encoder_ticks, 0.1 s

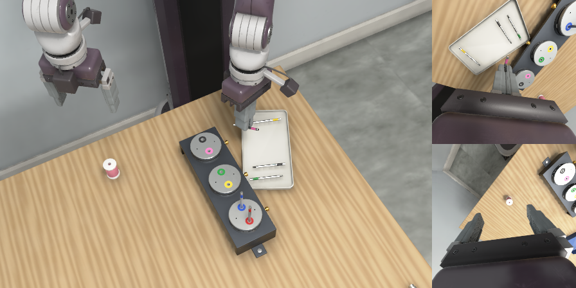R joints 24 7 42 102 1 29 2, 360 -321 212, 0 1 -100, 44 90 1, 94. L joints -32 19 70 61 0 19 -116, 417 -33 99, 16 -10 -98, 52 -84 17, 4. Torso joints 797. Camera 1004 -222 983, -53 11 -84, 27 96 -4
2321,2129,2525,3204,2054,2381,2069,94,1686,2269,2844,2740,2048,2264,732,4,797

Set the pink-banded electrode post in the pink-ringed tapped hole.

2320,2130,2525,3203,2054,2381,2070,94,1679,2168,2946,2805,2060,2040,585,0,797
